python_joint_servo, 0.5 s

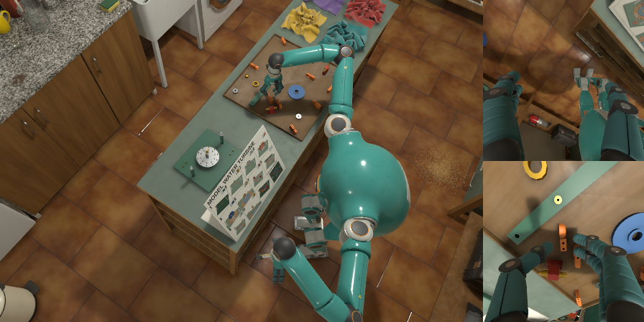R joints 104 128 -83 111 -72 83 -13, 340 -532 66, 0 0 -100, -95 -33 0, 31, tips 0 -25 145, 12 23 147, -12 23 147. L joints 117 100 -61 121 -63 104 -37, 387 311 170, -1 0 -100, 0 -100 0, 126, tips 0 75 145, 12 -74 147, -12 -74 147. Torso joints 381. Base. Camera 557 521 1520, -3 -42 -91, -100 3 2
right.servo_j([1.819, 2.240, -1.444, 1.943, -1.253, 1.456, -0.219])
right.gripper.move(0.031)
right.move_thumb(0.000, -0.025, 0.145)
right.move_index(0.012, 0.023, 0.147)
right.move_middle(-0.012, 0.023, 0.147)
left.servo_j([2.045, 1.743, -1.063, 2.106, -1.092, 1.816, -0.643])
left.gripper.move(0.126)
left.move_thumb(0.000, 0.075, 0.145)
left.move_index(0.012, -0.074, 0.147)
left.move_middle(-0.012, -0.074, 0.147)
torso.move(0.381)
base.move(0.000, 0.000, 0.000)

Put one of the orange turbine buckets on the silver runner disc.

right.servo_j([1.775, 2.225, -1.503, 1.960, -1.278, 1.352, -0.216])
right.gripper.move(0.012)
right.move_thumb(0.000, -0.017, 0.146)
right.move_index(0.012, 0.011, 0.147)
right.move_middle(-0.012, 0.012, 0.147)
